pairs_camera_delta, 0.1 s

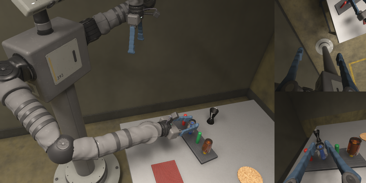R 257 146 1012, 86 -8 50, 44 62 -65, 33. L -4 -230 1056, 0 75 66, -33 63 -71, 124. Camera 1729, 0 -75 -66

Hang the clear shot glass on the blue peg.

R: position x=+0 y=+2 z=+2 grip=+16
